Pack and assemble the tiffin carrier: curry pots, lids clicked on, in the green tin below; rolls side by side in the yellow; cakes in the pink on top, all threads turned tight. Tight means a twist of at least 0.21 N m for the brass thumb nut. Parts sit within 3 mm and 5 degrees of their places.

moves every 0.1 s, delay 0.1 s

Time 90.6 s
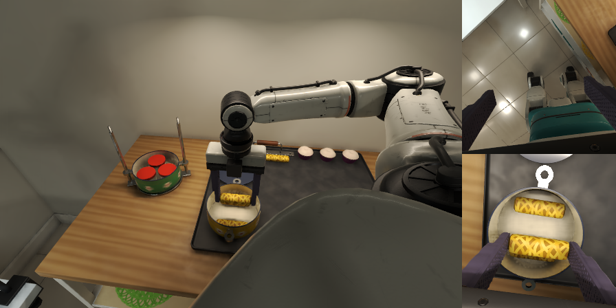C539 R503618345500600501599500487084e578542342 L438524256500600500562500579128e414483190 E447539

R498500497
hold
hold
R500510500
R500521500
R500530500
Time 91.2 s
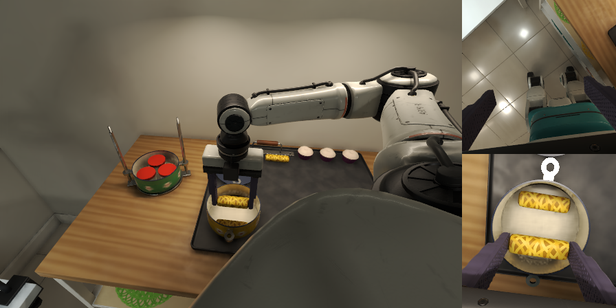C539 R502621344500600500599500487084e577543342 L438523256500600500562500579128e414483190 E447539

R500532500e493504503
R500526500
R499517501
R501509500
R501502500500500500509
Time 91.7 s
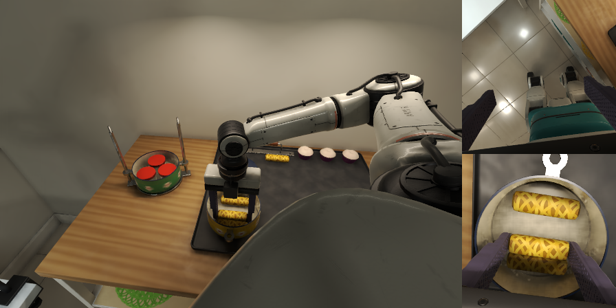C539 R502634344500600500599500487084e574545343 L438523256500600500562500579128e414483190 E447539

hold
hold
hold
hold
hold
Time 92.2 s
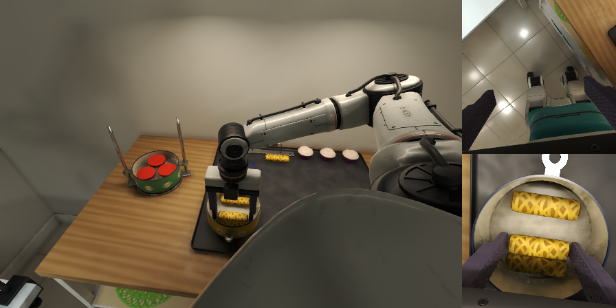C539 R502634344500600500599500487093e574545343 L438523256500600500562500579128e414483190 E447539

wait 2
R500490500
R500478500
R499465501
R500459501499500500506
R504467506
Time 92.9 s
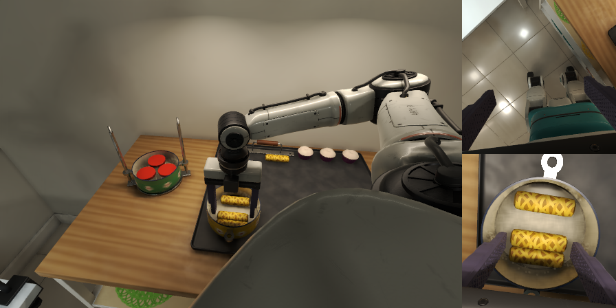C539 R502622344500600500599500487093e577542342 L438523256500600500562500579128e414483190 E447539

R509481513
R516494526
R523501537
R528504543
R529505545
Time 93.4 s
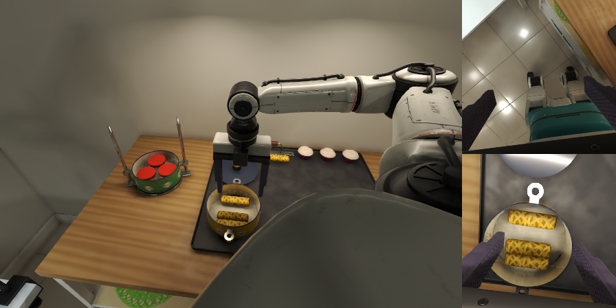C539 R510616357500600499599500487099e584539338 L438523256500600500562500579128e414483190 E447539

R529506546
R529507546
R529508545501501500500
R530508545
R529508545
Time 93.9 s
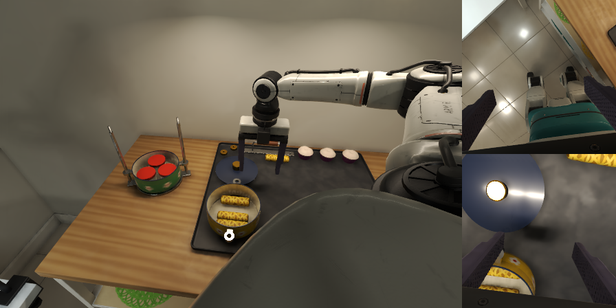C539 R527620381499600499599500486099e586539337 L438523256500600500562500579128e414483190 E447539

R528509545
R528509545501500499500
R527508543
R521507534
R514505523
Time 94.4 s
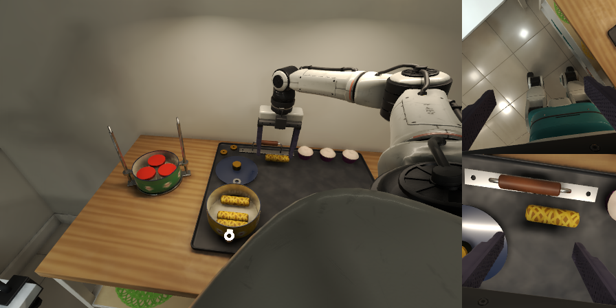C539 R542624405499600498599500486099e578542342 L438523256500600500562500579128e414483190 E447539

R507502512
R502501504
hold
hold
R500506501501501500500
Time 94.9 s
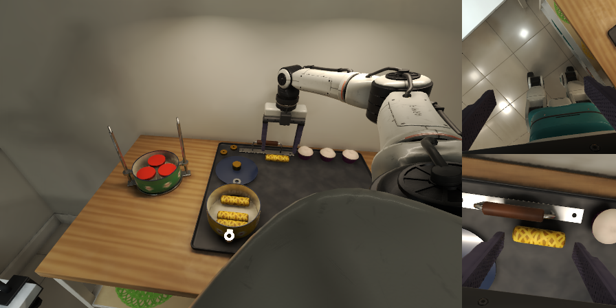C539 R545625409500600499599500486099e576543343 L438523256500600500562500579128e414483190 E447539

R500513501
R499518500
R499520500
R499518500
R500513500
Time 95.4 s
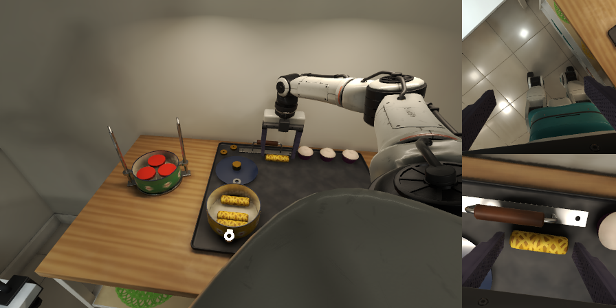C539 R545633409500600500599500485099e574546343 L438523256500600500562500579128e414483190 E447539

R500507500
hold
hold
R500500500500500500485
hold
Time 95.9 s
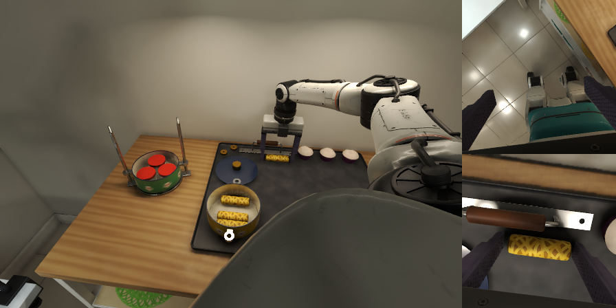C539 R545636409500600500599500485099e574546343 L438523256500600500562500579128e414483190 E447539

hold
hold
hold
hold
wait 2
R498492497
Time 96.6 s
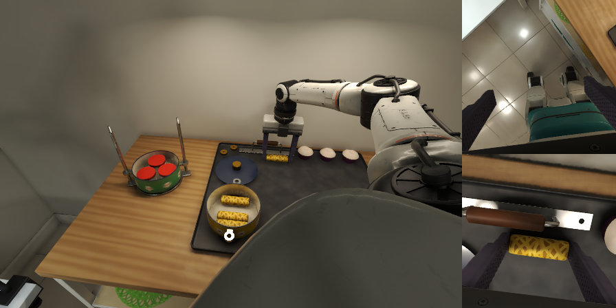C539 R545636409500600500599500485084e574546343 L438523256500600500562500579128e414483190 E447539

R494484492
R487482481
R479484470
R474485462
R472485459
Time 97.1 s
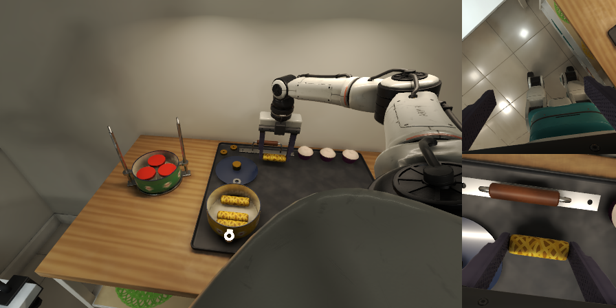C539 R538628400500600501599500485084e582541340 L438523256500600500562500579128e414483190 E447539

R471485459499500500500
R471485459
R471487458
R470488458
R470491458
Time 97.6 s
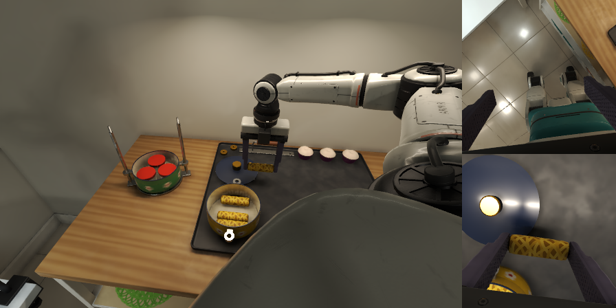C539 R522620377500600501599500485084e585539338 L438523256500600500562500579128e414483190 E447539

R470493458499499500500
R470496458
R472498460
R478499469
R485500478
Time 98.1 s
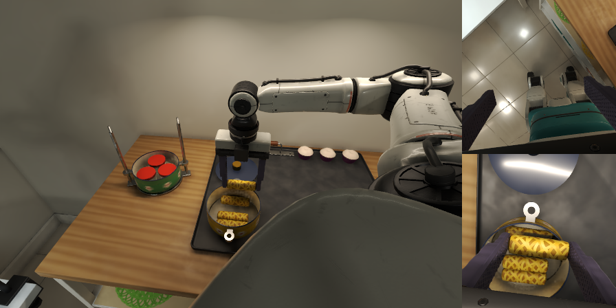C539 R506617355500600501599500486084e579542341 L438523256500600500562500579128e414483190 E447539

R492501489
hold
R500500500
hold
R500501500
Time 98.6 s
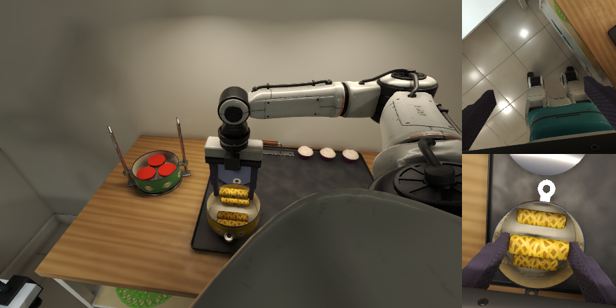C539 R503617351500600500599500486084e577543342 L438523256500600500562500579128e414483190 E447539

R500510500
R500521500500499500500
R500529500e497502502
R501532500
R500525500
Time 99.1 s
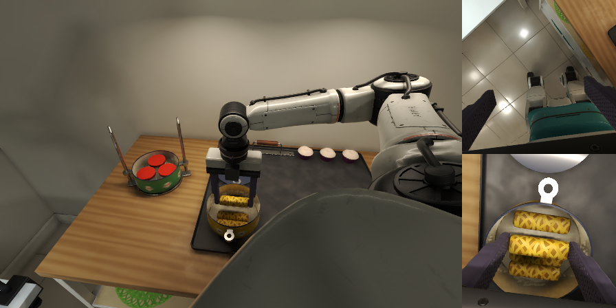C539 R503629351500600500599500487084e576545343 L438523256500600500562500579128e414483190 E447539

R500517499
R500508500
R500503500500500501509
hold
hold
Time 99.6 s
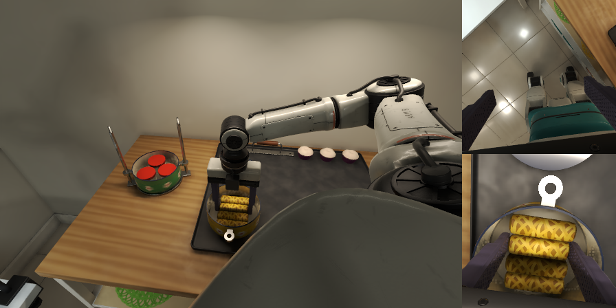C539 R503634351500600500599500487092e575546343 L438524256500600500562500579128e414483190 E447539

hold
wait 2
R500489500
R500478501
R500465501
R499459500500500499460
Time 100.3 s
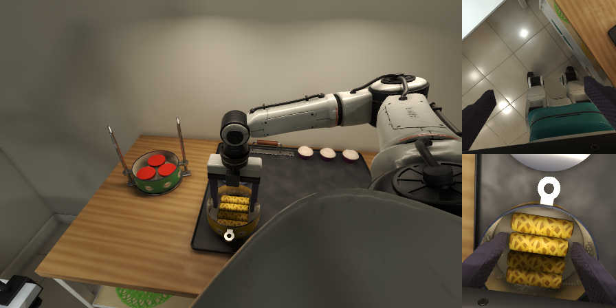C539 R503627351500600500599500487093e577544342 L438524256500600500562500579128e414483190 E447539

R494468499500500499460
R486483498500500500460
R471498498
R460507498500500500460
R463508498500500500462
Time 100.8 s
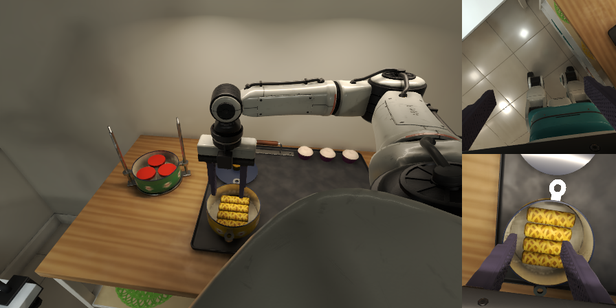C539 R494617350500600500599500487053e567546346 L438523256500600500562500579128e414483190 E447539

R474506498
R486503499500500500500
hold
hold
hold
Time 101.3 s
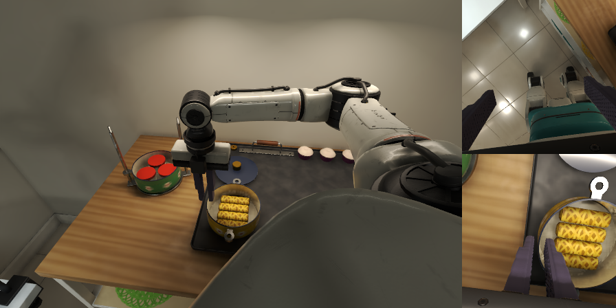C539 R484619350500600500599499486016e559549348 L438524256500600500562500579128e414483190 E447539

hold
hold
R500507500
R500515500
R500522500e499502500
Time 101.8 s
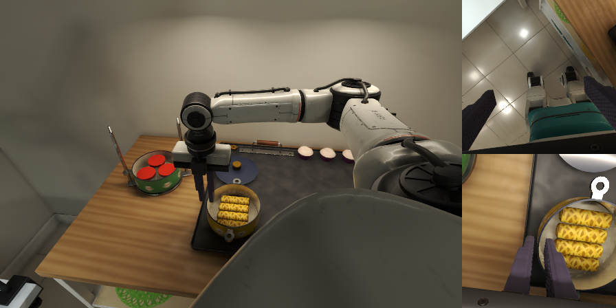C539 R484622350500600500599500486016e559550348 L438524256500600500562500579128e414483190 E447539

R500524500
R500520500
R501515500
R500508500
hold
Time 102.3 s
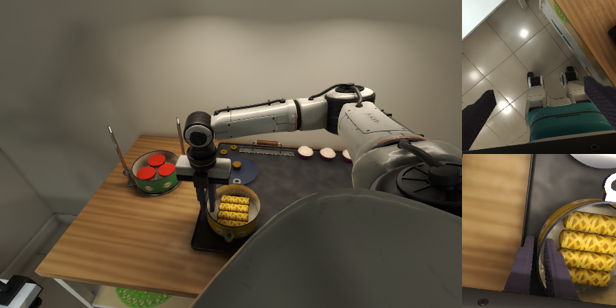C539 R485631350500600500599500486016e559552348 L438523256500600500562500579128e414483190 E447539

R500500500
R500500500500500500484
hold
hold
hold
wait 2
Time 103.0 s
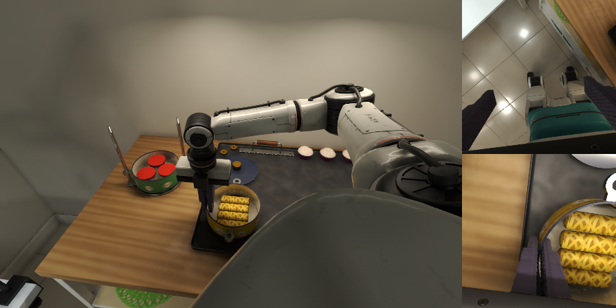C539 R485631350500600500599500486005e559552348 L438523256500600500562500579128e414483190 E447539

hold
hold
R499491500500499500500
R498482501500498500500
R496477503500494499500
R494476503500490499500
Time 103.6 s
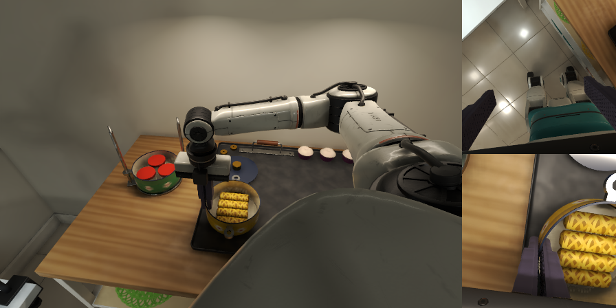C539 R484626350499600500600501491004e559550348 L438523256500600500562500579128e414483190 E447539

R492476503500489499500
R492477504500489499500
R492478504500489499500
R491478504500489500500
R491478504500489500500
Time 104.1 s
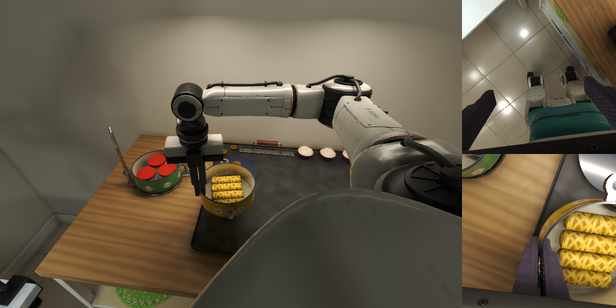C539 R479613352499600500599501512005e555548349 L438523256500600500562500579128e414483190 E447539

R492479503500489499500
R492478504500489499500
R492478504500489499500
R492478503501489499500
R493479504501489499500
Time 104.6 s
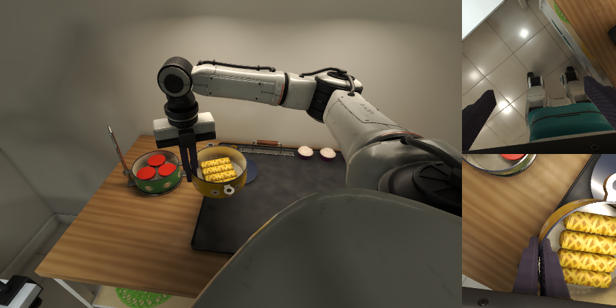C539 R475602354500600500594500533005e549545350 L438523256500600500562500579128e414483190 E447539

R492478504500489500500
R492478504500489500500e490491501
R492479503501489499500e489491501
R492479504501489499500e488492501
R492479504500489499500e486491501
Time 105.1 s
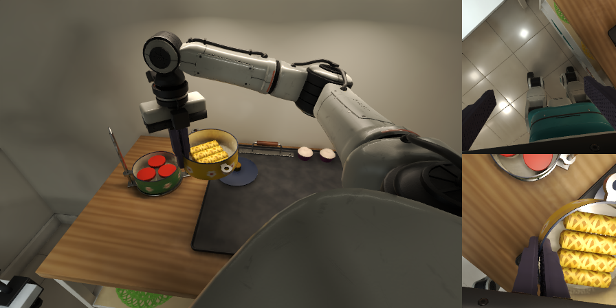C539 R470591357500600500585500552005e544542351 L438524256500600500561500579128e414483190 E447539

R492477504500489499500
R492478503501489499500
R492479503501489499500e489487499
R492480504501489500500e492483499
R492480504501489500500e491482499
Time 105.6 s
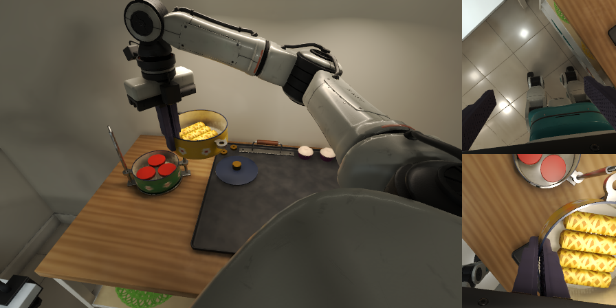C539 R466580359500600500572500569005e537535351 L438523256500600500562500579128e414483190 E447539

R492482504501489499500e490485498
R492484504501490499500e491486497
R493487504501490499500e493488497
R492488504501489500500e492488498
R492492503501489500500e492490498
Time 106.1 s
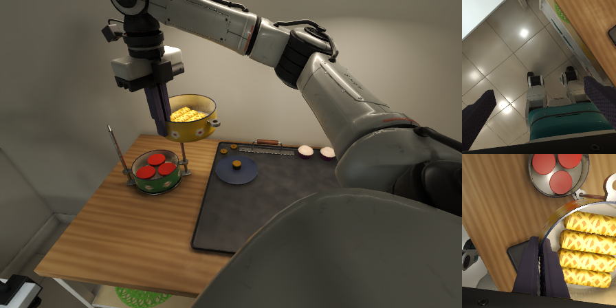C539 R462572361500600500556500583005e532528350 L438523256500600500562500579128e414483190 E447539

R492496504501489500500e492495498
R492498504501489499500e490499498
R492498504501489499500e490499498
R492499503501489500500e492497498
R492499504501489500500
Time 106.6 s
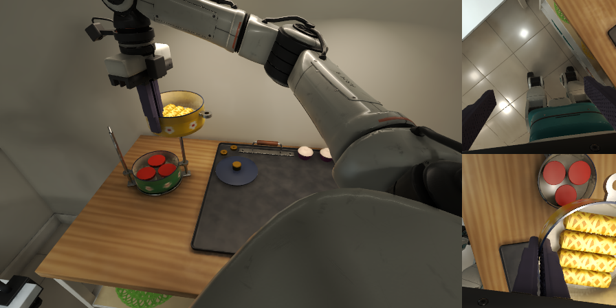C539 R457572363500600500537500593005e528526349 L438524256500600500562500579128e414483190 E447539

R492499504501489500500
R492499504501489500500
R492499504501489500500
R492499504501489499500
R492499504501489499500
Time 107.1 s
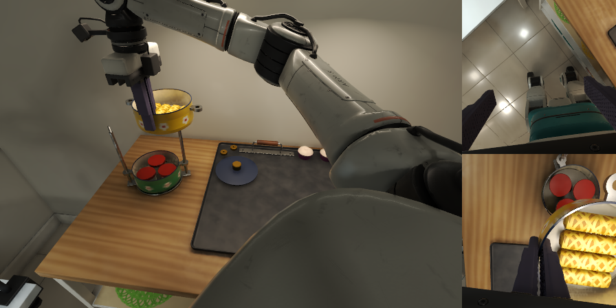C539 R453571365500600499516500599005e522526348 L438524256500600500562500579128e414483190 E447539

R492499504501489500500
R492499504502489500500
R492499503502489500500
R492499504501489500500
R492499504501489500500
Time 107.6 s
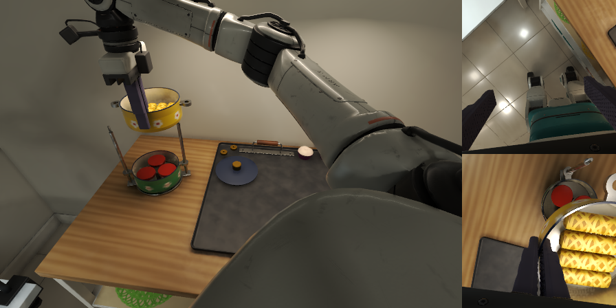C539 R448572367501600500495500600005e517525346 L438524256500600500562500579128e414483190 E447539

R492499504501489500500
R492498504501489501500
R493498503501491501500
R494499502501493500500
R496499501501496500500
